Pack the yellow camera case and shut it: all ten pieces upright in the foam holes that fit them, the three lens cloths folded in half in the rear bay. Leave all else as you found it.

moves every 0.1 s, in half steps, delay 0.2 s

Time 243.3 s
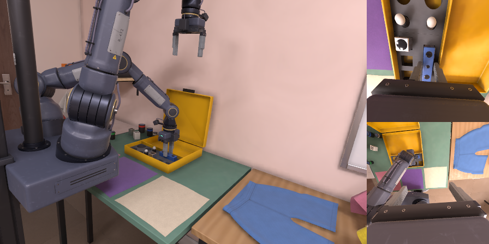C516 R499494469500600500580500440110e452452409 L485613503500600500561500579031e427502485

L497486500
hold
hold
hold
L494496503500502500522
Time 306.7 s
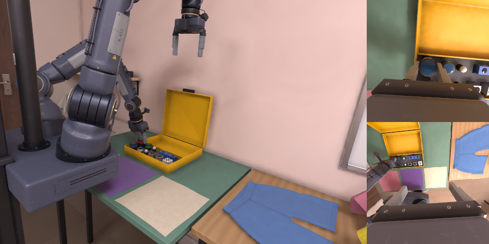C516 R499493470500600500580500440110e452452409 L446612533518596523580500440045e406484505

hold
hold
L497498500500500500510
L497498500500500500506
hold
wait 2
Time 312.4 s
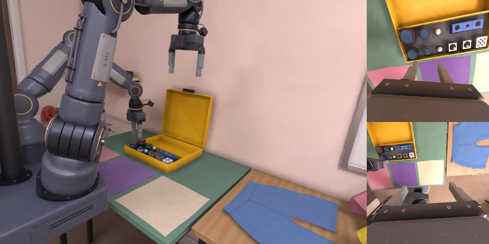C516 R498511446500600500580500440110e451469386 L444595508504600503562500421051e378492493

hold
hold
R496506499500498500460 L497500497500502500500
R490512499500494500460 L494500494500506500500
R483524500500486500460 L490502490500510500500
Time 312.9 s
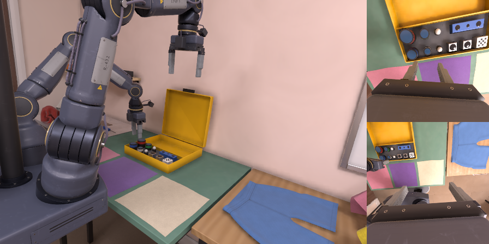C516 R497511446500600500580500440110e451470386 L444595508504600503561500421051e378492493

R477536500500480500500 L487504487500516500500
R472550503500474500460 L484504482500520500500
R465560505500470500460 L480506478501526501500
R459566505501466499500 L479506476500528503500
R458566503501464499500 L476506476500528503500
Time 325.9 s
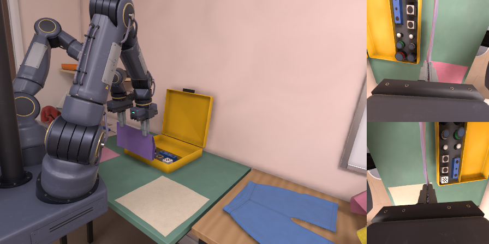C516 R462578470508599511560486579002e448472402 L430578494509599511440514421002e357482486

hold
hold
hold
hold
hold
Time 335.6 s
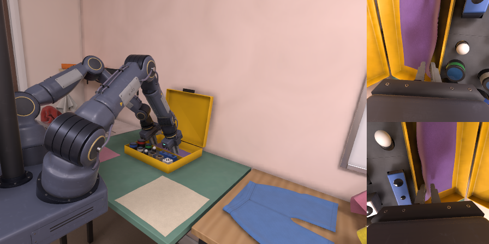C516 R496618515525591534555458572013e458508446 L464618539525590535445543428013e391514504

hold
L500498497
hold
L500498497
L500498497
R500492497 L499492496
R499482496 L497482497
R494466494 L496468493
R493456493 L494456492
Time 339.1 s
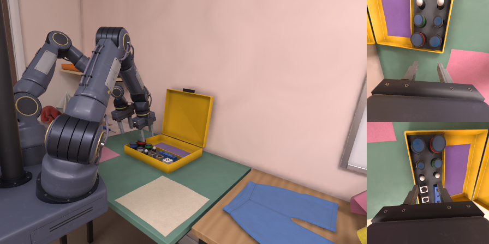C516 R453595505514597518559477577050e435488434 L421595529514597518441523423050e352490497

R401502484490500507500 L401502484490500507500
R402508483492500509500 L401508484490500507500
R405512483493500507500 L405512483492500509500
R404514481493500507500 L404514481492500509500
R404516481490500507500 L404516481493500507500e456494479
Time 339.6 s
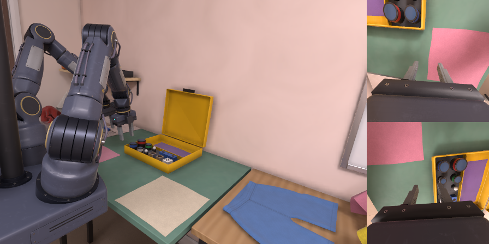C516 R428596501508599511560486579050e425488434 L396596525509599510439514422050e338486491

R406518481490500507500 L405516483492500506500
R408520483493500507500 L408518483490500507500
R412530484493500507500 L414530483492500509500
R422544485493500507500e459534522 L422544485493500507500
R446562489494500506500 L446562489
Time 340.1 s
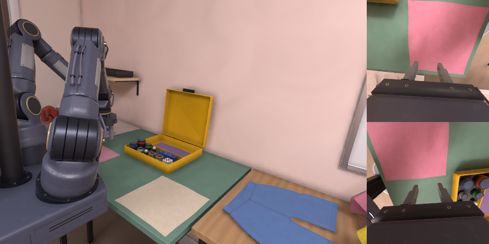C516 R404601496503600504561495579050e415492437 L372601521503600503439504421050e329484486

R473572493 L472572495499500501500
R493570496 L491570494
R499562496 L499562496
R500550497 L500548497
R500538497 L500536497
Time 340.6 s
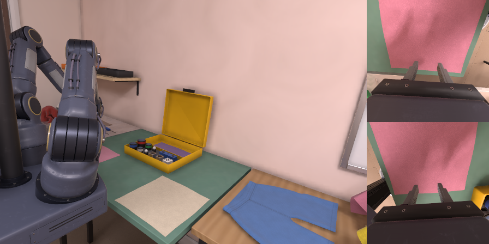C516 R394617495500600500561500579050e409502444 L362618519500600500439500421050e330493496

R500524497 L501524499
R500514497 L501514499
hold
hold
hold
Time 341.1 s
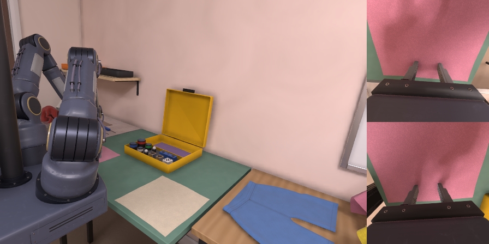C516 R394624495500600500561500579050e409506446 L362625519500600500439500421050e332496500

R501506499501500499495 L499504499500500500495
hold
R501506499500500500500
hold
L500504497500500500495
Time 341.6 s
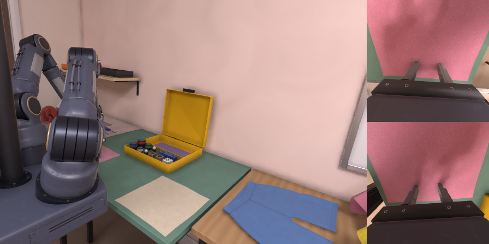C516 R394624495500600500561500579050e409506446 L362625519500600500438500421046e332496500

R500506497500500500495
L500504497500500500495
R500506497500500500495
L499504499500500500495
R501506496500500500495
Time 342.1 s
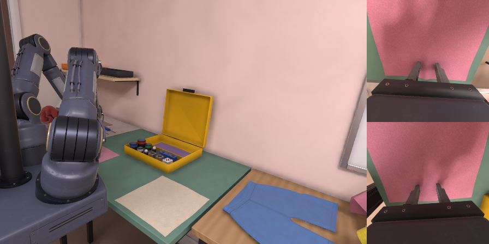C516 R394624495500600500561500579038e409506446 L362625519500600500438500421038e332496500

L499504499500498500495
R501506496500500500495
L500504497500500500495
R501506496500500500495
L500504497500500500495
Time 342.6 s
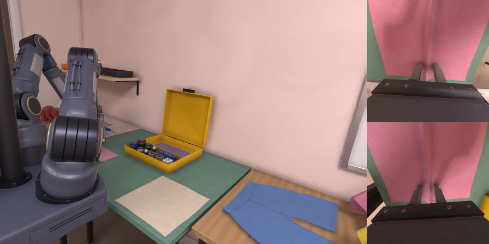C516 R394624495500600500561500579029e409506446 L362625519500600500439500421026e332496500

R501506496500500500495
L499504499500500500495
R503506497499500499495
L499504499500500500495
R503506497501500499495
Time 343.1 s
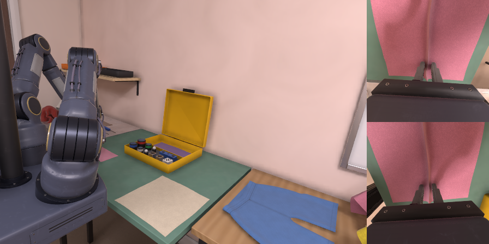C516 R394624495500600500561500579017e409506446 L362625519500600500439500421017e332496500

L501504499500500500496
R501506496500500500497
L500504497500500500497
R501506499500500500497
L500504497500500500497
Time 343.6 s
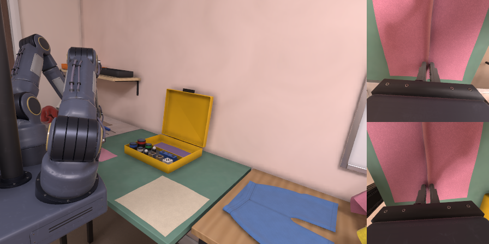C516 R394624495500600500561500579009e409506446 L362625519500600500439500421003e332496500

R501506496500500500497
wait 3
L500504497500500500505
R501506496499500499505
hold
hold
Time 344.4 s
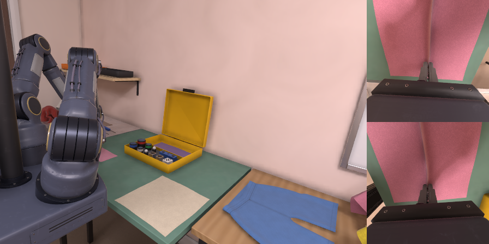C516 R394624495500600500561500579002e408506446 L363625519500600500439500421002e332496500

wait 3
R500502494 L500500497
R500496494 L500496497
R501486496 L500486497
R500474497 L500472497
R500462497 L500460497
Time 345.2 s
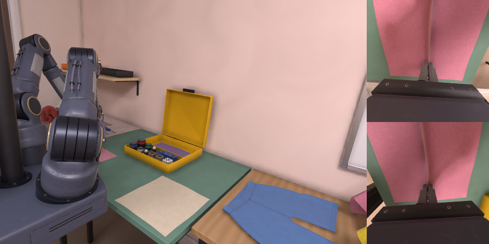C516 R394624495500600500561500579002e408505446 L363624519500600500439500421002e331496499

R501454496 L499452499
R503444497 L500444497
R503436497 L501436499
R504428499 L503430500
R507424499e508462469 L507426499
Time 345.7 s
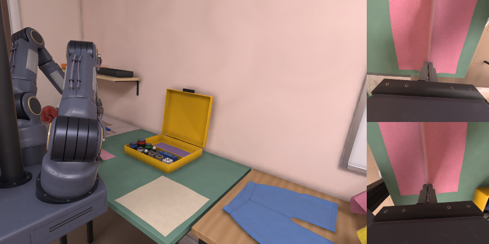C516 R394613495500600500561500579002e411498440 L363613519500600500439500421002e328488490

R518428496e512462467 L517426497500498500500
R531432494501500499500 L530430495
R547438492503500497500 L545438494503500497500
R556448491503500497500 L555448492506500497500
R564458489504500496500 L562458491506500497500
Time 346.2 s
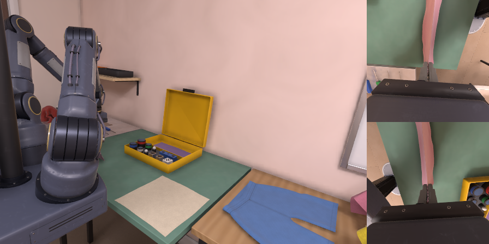C516 R399595494501600501561499579002e415488432 L367595519501600500439500421002e328480478

R569464489504500496500 L568462491506500497500
R572468489504500496500 L571466491504500496500
R572466489504500496500 L571466491504500496500
R572466489504500496500 L571466491504498496500
R571466488504500496500 L571466491506498497500
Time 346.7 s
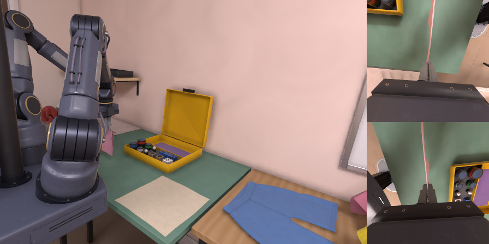C516 R415585493503600505561494579002e425481425 L384584517504600504439506421002e332479477

R571468491504500496500 L571468491506500497500
R572470492504500496500 L572472492506500497500
R575474495504500496500e525490480 L575474495504500496500
R576478496506500494500 L576480499504500496500
R576484499506500494500 L576484502507500496500e536518535
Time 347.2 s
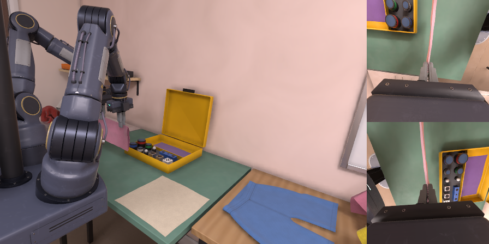C516 R434577491506599509560489579002e433477419 L402576515506599508440511421002e337480481

R578490503506500494500 L578490503507500496500
R576494508506500494500 L576494508507500496500
R578496509506500494500 L576498510508500494500
R578498509507500496500 L576498510508500494500
R578500509508500494500 L578498509507500493500
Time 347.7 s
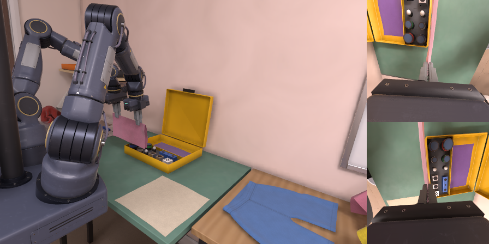C516 R454574493511599513560483578002e441477417 L422574517510599513440516422002e348484490

R576500510507500493500 L576500510506498494500
R575498512506500494500 L575500512507498496500
R574498516507500496500 L574500516508500494500
R574500522508500494500 L572500523508500494500
R570502532507500493500 L570502535508500494500
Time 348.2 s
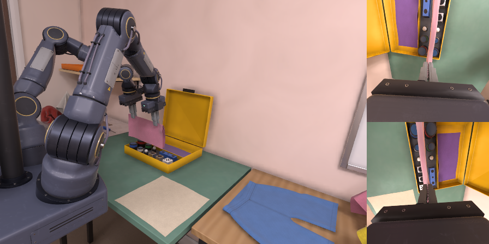C516 R473574497515597519559476577002e448479419 L442574521514597519442523422002e363490495

R566502542507500493500 L564502543510500493500
R559504552510500493500e517530539 L559504552510500493500
R553504557510500493500e515534542 L553504557508500491500
R547506557510500493500e516536544 L547506560510500493500
R547508560510500493500e519542544 L546508562510500493500
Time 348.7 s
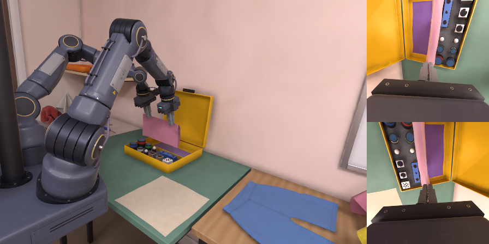C516 R490575507519595526557468575002e454486427 L458575531519595526443532424002e375497499

R547512560508500494500 L547510560508500494500
R546516559507500496500 L546514559506500494500
R543518553504500496500 L542518555504500496500
R539520549504500496500 L539522552506500497500
R533520543 L533520543
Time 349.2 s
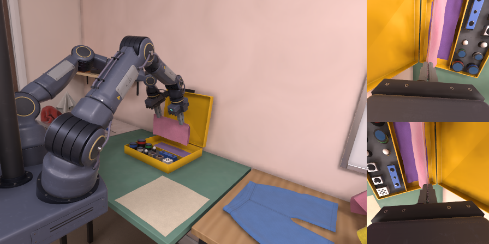C516 R502578523524592532556461573002e459498438 L470578547524592531445539426002e385508503

R527518535 L527518535503500497500
R523514528503500497500 L522514529503500497500
R517510522 L517510522
R511506514 L511504514
R507504507 L506502508
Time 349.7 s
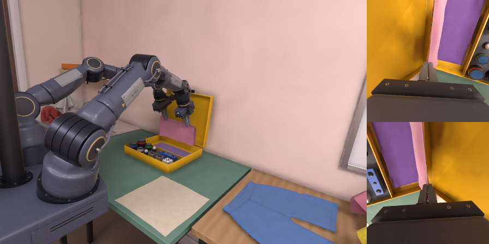C516 R510583533525591533555458573002e463509445 L478583558525591533445541427002e394518504

R501500501
hold
L499498499
hold
hold
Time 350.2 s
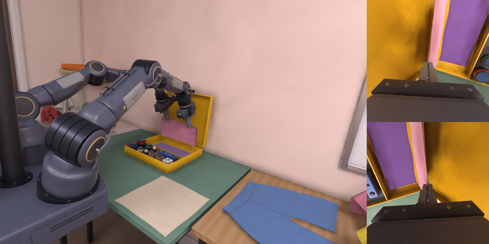C516 R511584535526591533555458572002e464511446 L479584559525591533445542427002e395520504

R500498497501500501500
hold
hold
hold
hold
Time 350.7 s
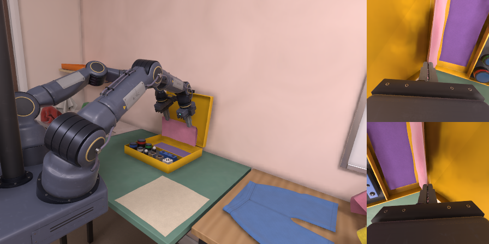C516 R511584535525591534555458572002e464511446 L479584559525591533445542427002e395520504

hold
hold
hold
R499502499 L499500499
R500504500 L500504500
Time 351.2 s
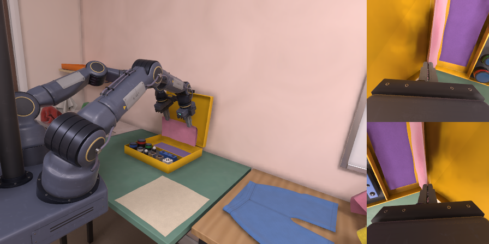C516 R511584535525591534555458572002e464511446 L479584559525591533445542427002e395520504

R501510501 L500510500
R503516503 L501516501
R501524504 L501524504503500500500
R503526506 L503528506
R501528504 L501530501
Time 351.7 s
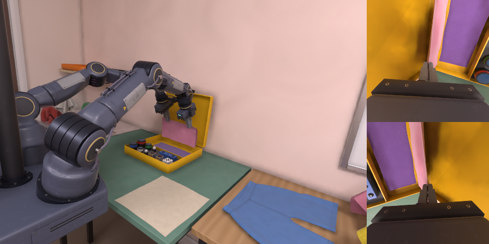C516 R512587536525591534555458572002e465514447 L480586560525591533445542427002e396522504

R501530501 L500530500
R497530494 L496530496
R493530490 L493530490500502500500e493514510
R489524483 L489522483
R483518478 L483518478
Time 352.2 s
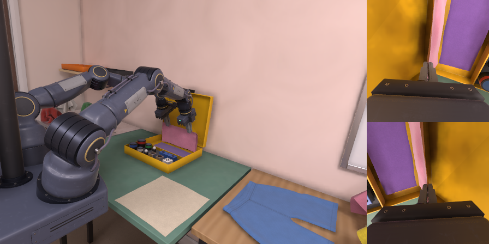C516 R512595537525591534555458572002e465517448 L480595561525591534445542428002e396525506

R480514475 L481514476
R480514475 L480516475
R483518475 L481516476
R483518475 L481518476
R481516476 L481518476
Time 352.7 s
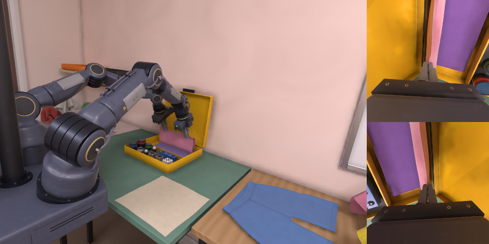C516 R508600531525591534555458572002e463512446 L476600555525591534445543428002e392521507

R481518476 L481518476
R483518478 L483518478
R483520478 L483520478
R483520478 L483522478
R483522478 L483520478
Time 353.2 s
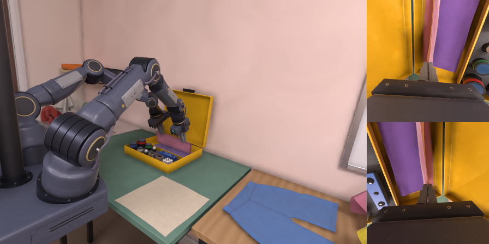C516 R504605526525591534555458572002e461509445 L472605550525591534445542428002e390518507

R484520479 L484520479
R484522479 L484520479
R484522479 L484522479
R484522479 L484522479
R486520480 L484522479
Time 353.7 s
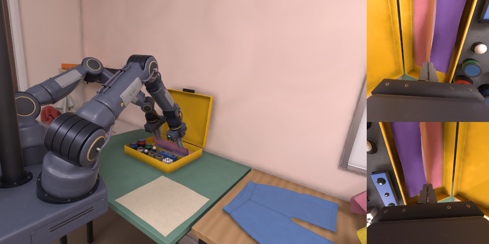C516 R500611521525591534555458572002e459508445 L468611545525591534445542428002e389516506

R486520480 L486522480
R487518482 L487518482
R490514485 L490514485
R491510489 L493508490
R496506493 L497504494e497508506
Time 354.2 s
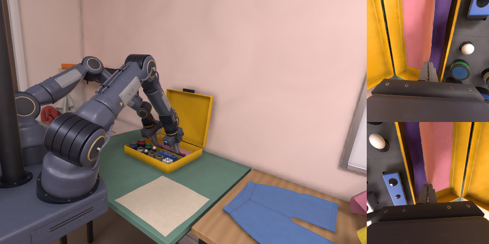C516 R497616516525591534555458572002e458507446 L465616540525591534445542428002e390515505

hold
L497500497
hold
hold
hold
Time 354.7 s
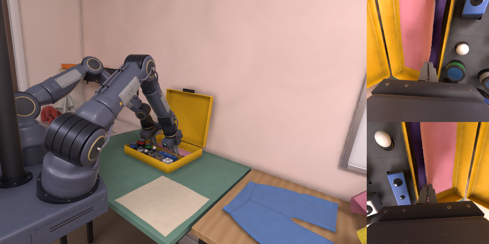C516 R496618515525591534555458572002e458507446 L464618539525591534445542428002e389515506

hold
R499498499501500501511 L499498499500500500511
hold
hold
hold
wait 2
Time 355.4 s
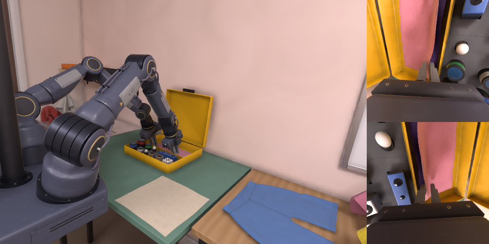C516 R496618515524591534555458572013e458507446 L464618539525591534445542428013e389515506

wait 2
R499490496 L499490496
R497478494499500499500 L497478494
R494456492 L496458490
R490442487497502500500e480466483 L493442487497498500500
R487436485496502501500 L489436483494500503500
R487440485494500503500 L486440483493500504500
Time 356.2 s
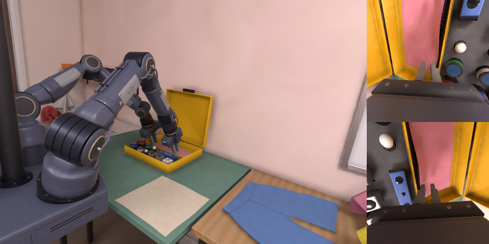C516 R495612514525591534555458572013e456502443 L463612538525591534445542428013e386511504

R491452486494500503500 L490454487496500504500
R493470490 L494468492
R496484496499500501500 L497484494499500501500
hold
hold
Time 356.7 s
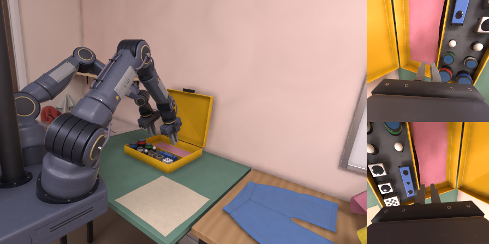C516 R493600511524592530556462573013e454496438 L461600535523592531444538426013e382505503

L500498497
R499498496500500500537 L500498497500500500537
R499498493 L499498493
R501496487499500501500 L500498489
R503496477 L503496477499500501500
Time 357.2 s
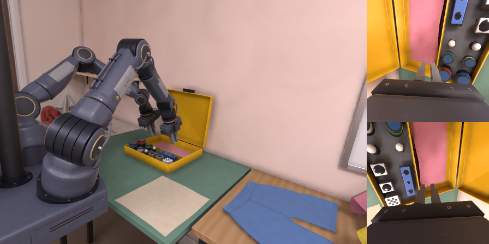C516 R493600511523593530556462574013e454495438 L461600535523593530444537426013e382505503

R504494465497500503500 L504494465497500503500
R504494453496500504500 L505492452496500504500
R505492443496500504500 L504492442496500504500
R508490429493500504500 L506490431493500504500
R508488418492500506500 L508488418493500504500
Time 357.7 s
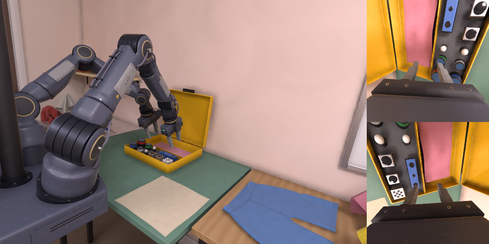C516 R494599501521594527557466575050e457491432 L462599525520594527443534425050e384503500

R507488409492500506500 L510488409492500506500
R509488405493500507500 L510488404493502507500
R510488401492500509500 L509488402492502509500
R509488399490502507500 L507488401490500507500e522496480
R506490402490502507500 L509490402490500507500
